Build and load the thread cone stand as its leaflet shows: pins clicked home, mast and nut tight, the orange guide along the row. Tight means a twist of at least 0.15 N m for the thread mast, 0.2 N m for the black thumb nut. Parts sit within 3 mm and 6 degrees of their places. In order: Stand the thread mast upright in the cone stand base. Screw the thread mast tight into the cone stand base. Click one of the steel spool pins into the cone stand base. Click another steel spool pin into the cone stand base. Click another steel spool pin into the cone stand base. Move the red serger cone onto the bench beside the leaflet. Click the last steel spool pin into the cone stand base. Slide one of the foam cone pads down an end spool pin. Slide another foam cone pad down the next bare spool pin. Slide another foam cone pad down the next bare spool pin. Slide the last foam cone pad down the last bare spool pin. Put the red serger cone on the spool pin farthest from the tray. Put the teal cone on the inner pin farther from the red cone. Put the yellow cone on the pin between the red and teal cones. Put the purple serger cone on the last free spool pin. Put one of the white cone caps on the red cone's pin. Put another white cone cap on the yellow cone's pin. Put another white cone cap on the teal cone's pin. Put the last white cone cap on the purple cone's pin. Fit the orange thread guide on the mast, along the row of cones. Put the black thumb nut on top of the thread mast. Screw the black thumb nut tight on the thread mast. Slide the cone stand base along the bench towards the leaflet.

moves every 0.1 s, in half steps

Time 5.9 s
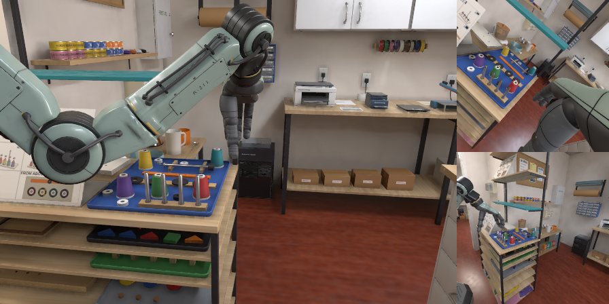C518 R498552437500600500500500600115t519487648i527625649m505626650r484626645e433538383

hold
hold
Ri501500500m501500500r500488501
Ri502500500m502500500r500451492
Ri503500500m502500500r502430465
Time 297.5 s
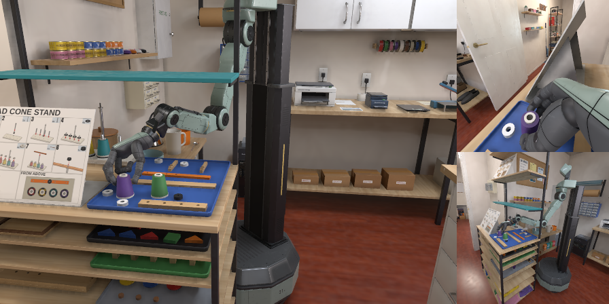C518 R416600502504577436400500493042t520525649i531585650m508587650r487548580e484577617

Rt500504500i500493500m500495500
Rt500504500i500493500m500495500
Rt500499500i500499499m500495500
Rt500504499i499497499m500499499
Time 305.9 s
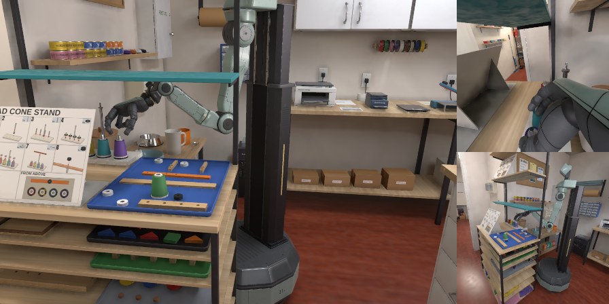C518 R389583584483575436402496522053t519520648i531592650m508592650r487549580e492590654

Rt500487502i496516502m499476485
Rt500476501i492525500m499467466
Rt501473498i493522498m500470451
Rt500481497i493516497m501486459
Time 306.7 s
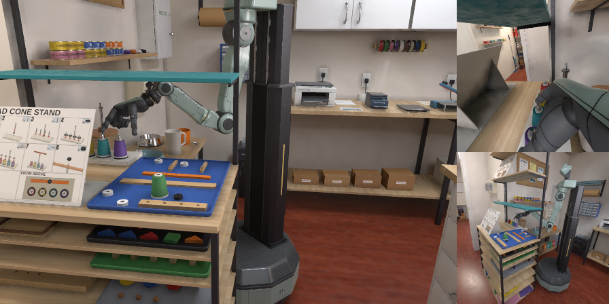C518 R389583584483575436402496522082t519487647i520624649m508552591r487549580e492590654

R513508507506500498500t500505501i500496501
R527518512514500495500t500508501i500493501
R544532519522500494500t500511501i500491501
R556542526528500494500t500510500i500490500
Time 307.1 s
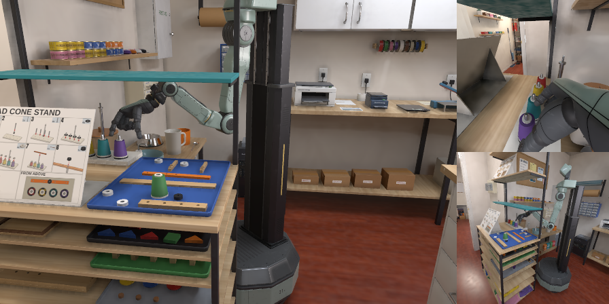C518 R396588588485583446402497522068t519496649i520614650m508553589r487549580e495591655

R563550529531500491500i500490500
R564554525533500491500t500504498i500490500
R563552509535500491500t500503498i500490496
R561544489535498491500t500506500i500490490
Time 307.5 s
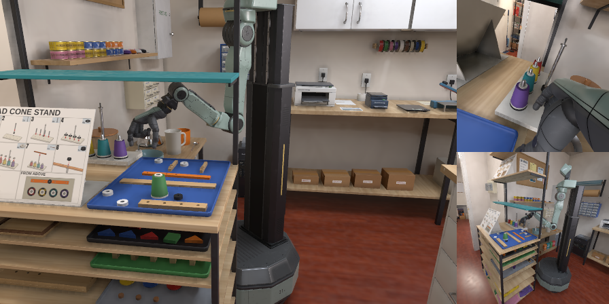C518 R411600593490594468402497521053t519504648i520600647m508553589r487549580e503592658

R560534467535498489500t500508499i501490485
R560524451533498487500t500509495i502491485
R556514443531498489500t501511487i501496492
R550510446529498490500t502511482i501496496
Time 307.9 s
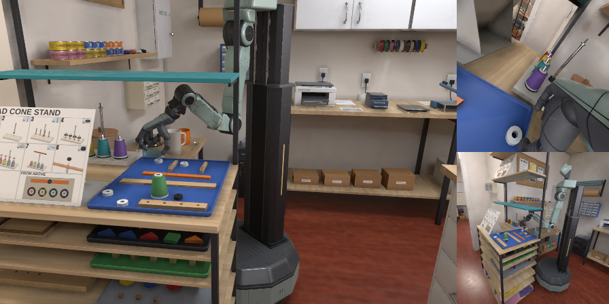C518 R424605584497600492402499520035t521518640i522590631m508553589r487549580e500591650

R533516463521500492500t502509486
R516524481510500495500t499500501i500499499r500500499
R505518494t499502502i500495499m500500497r500500497
Rt500501497i500499500m501500500r500499500
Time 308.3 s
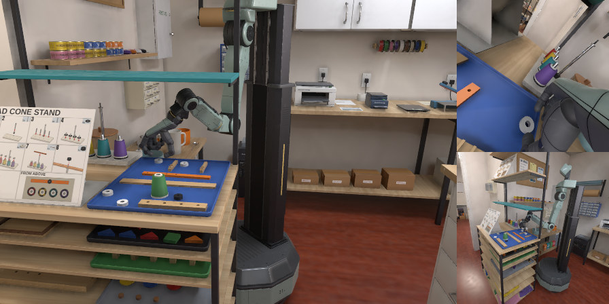C518 R427609580500600499402500520029t521522634i522587630m508553589r487549579e498590645

R500500500t501503494m500500501r500500501
Rt501499498
Rt500500501i500499499m500500499r500501499
Rt501501499i500501500m500499500r500500501
Rr500500501
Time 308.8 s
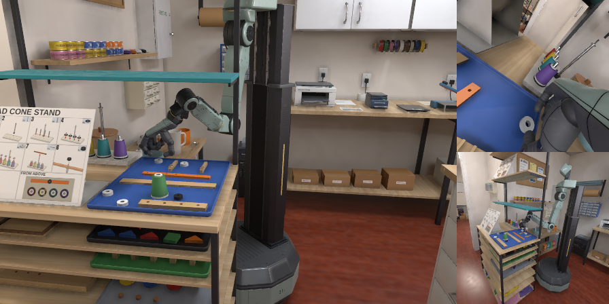C518 R427609580500600499402501520026t522524630i522586630m508553589r487549579e498590645

R500500500502500500500m500500501r500500501
hold
hold
hold
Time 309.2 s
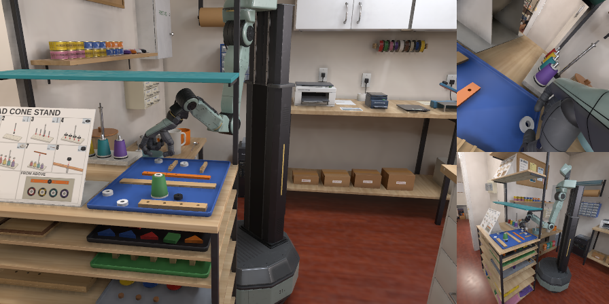C518 R427609580500600500402500520025t522525628i522587630m508552590r487549580e498590645

hold
hold
R500514500
R502526500
R502528500
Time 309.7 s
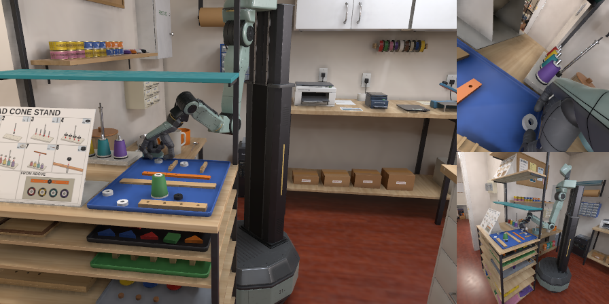C518 R428612580501600500402500520025t522525628i522587630m508552590r487549580e499590646

R502524500
R500516500
hold
hold
Rt500501500i500499501
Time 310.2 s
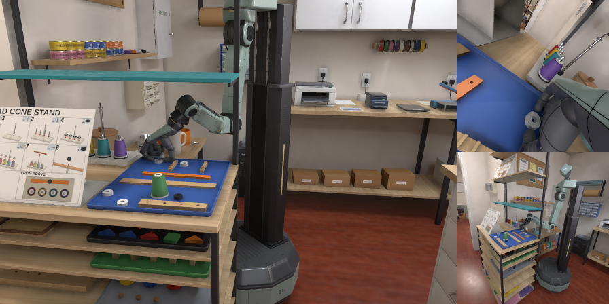C518 R428615580500600500402500520025t522525628i522586629m508552590r487549580e499590647

Rt500505500i501496501
hold
Ri500496501
Rt500502500i500496501
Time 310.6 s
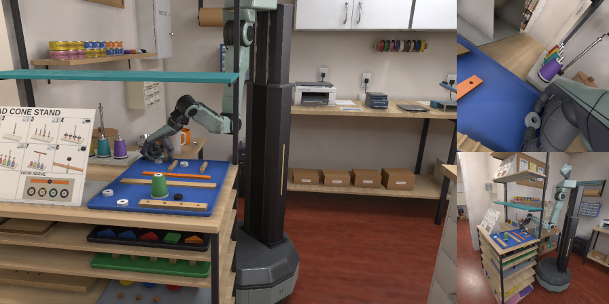C518 R428615580500600500402500520018t523530628i523582630m508552590r487549580e499590647

Rt500502500i500496501
Rt499502500i500496501
Rt499503500i500496501
Rt500500501i500500501
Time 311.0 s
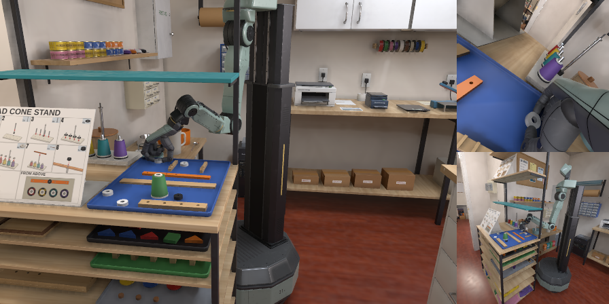C518 R427615580500600500402500520014t522532629i523578630m508552590r487549580e499590647

Rt500501499i500499499m500500499r500500499
Rt501503498i501496498m500500496r500500496
Rt501505498i501495498
Rm500500496r500500496
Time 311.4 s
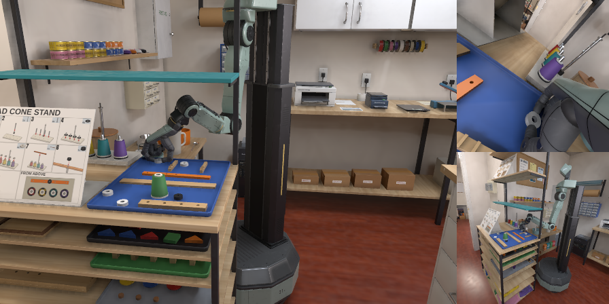C518 R428615580500600500402500520013t523533628i524578629m508552586r487549576e499590647

Rt500505499i500494499m500500496r500500497
Ri501494499m500500496r500500497
Rm500500496r500500497
Rt500505498m500500496r500501497
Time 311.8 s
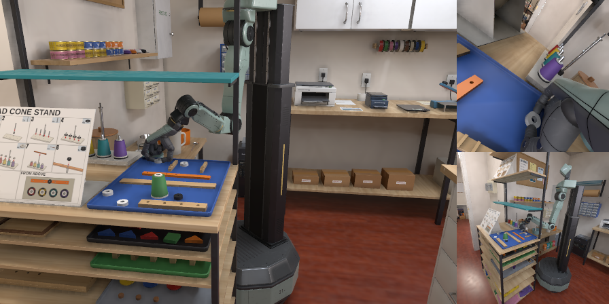C518 R428615580500600500402500520013t523534628i524578630m508553581r487549572e499590647

R500500500
R500484500m500500497r500501497
R498466504
R488462523500496500500i501493498m500501498r500501497
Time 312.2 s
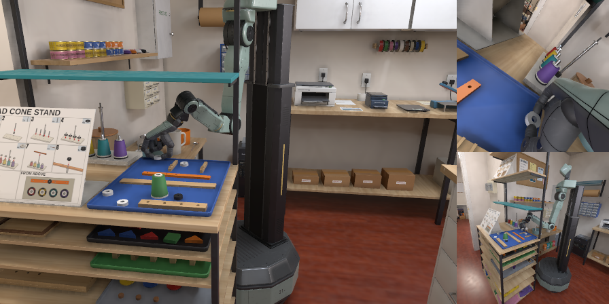C518 R427610581500600500402500519012t523534628i524578630m508553577r487550569e499590646

R474468546500492500500
R459476568500490500500
R450480582500488498500
R445482589500488500500
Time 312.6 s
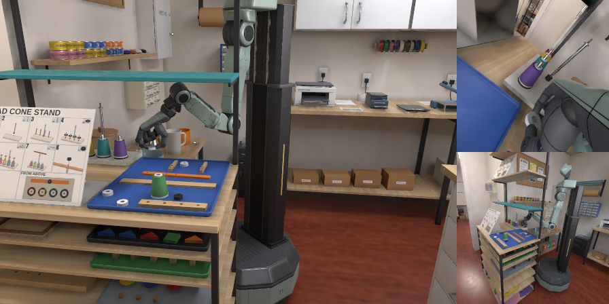C518 R419605594501600500401501512013t523534628i524578631m508554577r487551568e499591651

R443482589500486500500
R438482581500484500500
R430480574500482502500
R421480567500478504500
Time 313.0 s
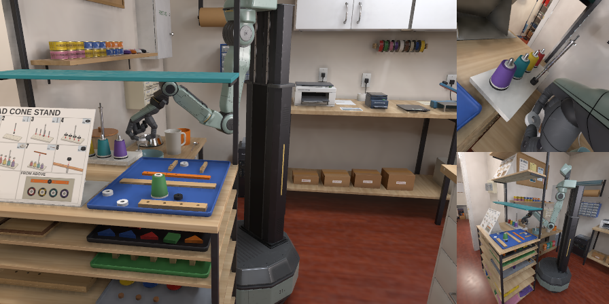C518 R403601615502600499400501497013t523534628i524578631m508554577r487551568e496591655

R414482557500476502500
R409480545500474502500
R404478534502474502500
R399478520502474502500
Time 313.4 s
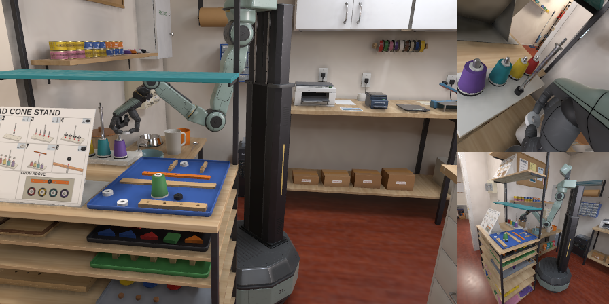C518 R382596624501600500403501476013t523534628i524578631m508554577r487551568e481588655

R398478506502474500500
R401476488502474500500
R405476468500478502500
R413478447498482502500
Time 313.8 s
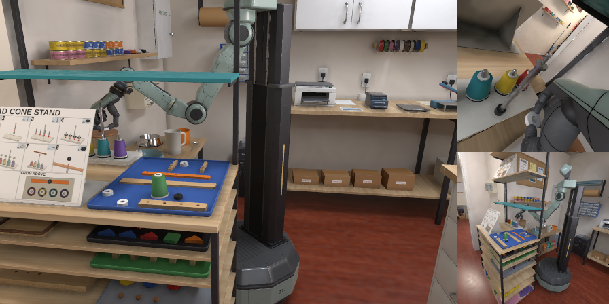C518 R360591620502600501409502458013t523534628i524578631m508554577r487551568e459578653

R422480432498484502500
R429482421498486504500
R433482419498488504500
R435482421498488502500
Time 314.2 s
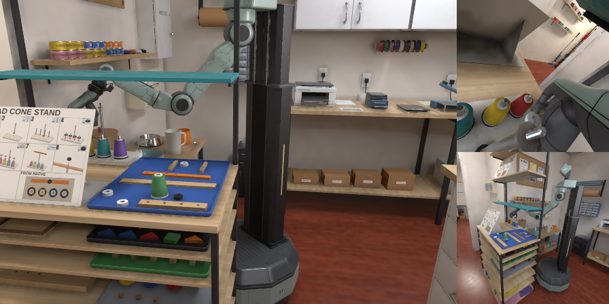C518 R346588606502600501414502450013t523534628i524578631m508554577r487551568e444566646

R442486426498490502500
R459498445498494504500
R477510466498496504500
R493510483
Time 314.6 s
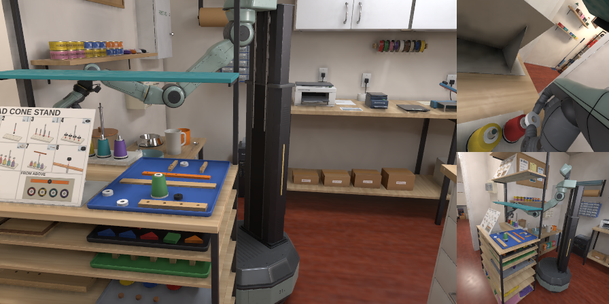C518 R336587595501600500417501444013t523534628i524578631m508554577r487551568e435556640

hold
hold
hold
R500502498
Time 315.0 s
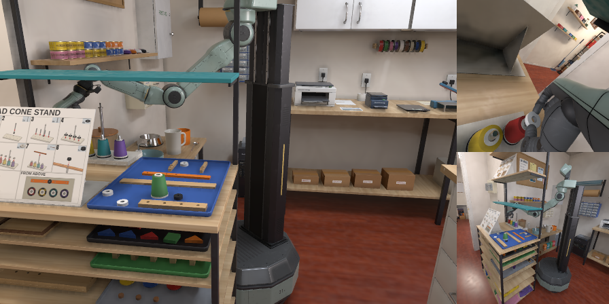C518 R336587594500600500417500444013t523534628i524578631m508554577r487551568e436557640

R500504498
R500510498
R500520500
R500526500
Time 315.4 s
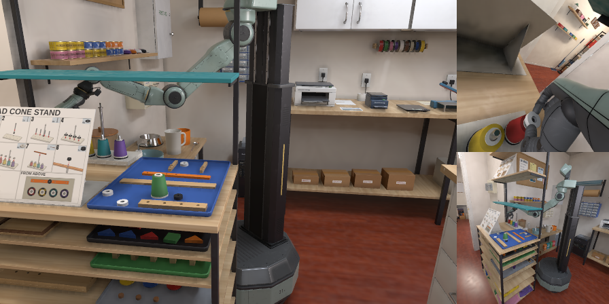C518 R336590594500600500417500444013t523534628i524578631m508554577r487551568e436557640

R500524500t501503499i501495498m500500499r500501500
R500514500t500501499i500498499m500500499
Rt500499500i500501500m500500501r500499500
Rm500500501r500499500
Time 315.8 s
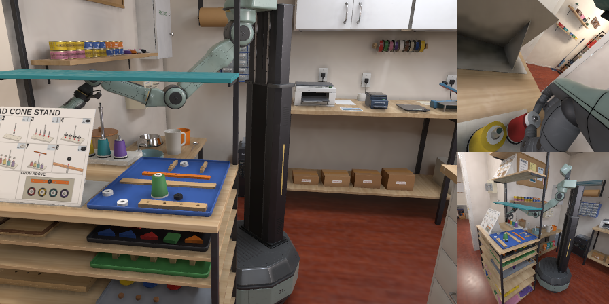C518 R336593594500600500417500444014t523533628i524579630m508554577r487551568e437558640

Rt500499500i500501500
Rt500499500i500501500
Rt500496500i500503500
Rt500492500i499508500m500499504r500499503
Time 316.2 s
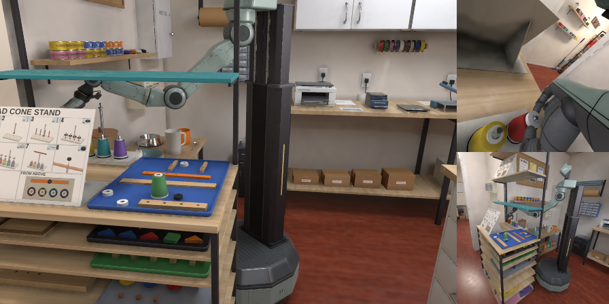C518 R335593594500600500417500444017t523531628i524580630m508554577r487551568e437558640

Ri499506500m500500507r500499506
Rt499498500m500499509r500500508
Rm500500507r500499507
Rm500500505r500499506
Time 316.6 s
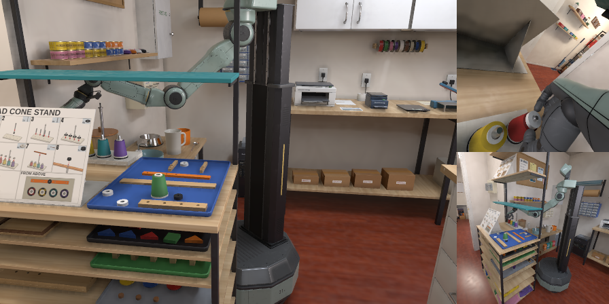C518 R335593594500600500417500444024t522526628i523586630m508553587r487549577e437558640

Rm500500503
hold
hold
R504482506t500503500i500496500
R513466513498500500500t500505500i500495500
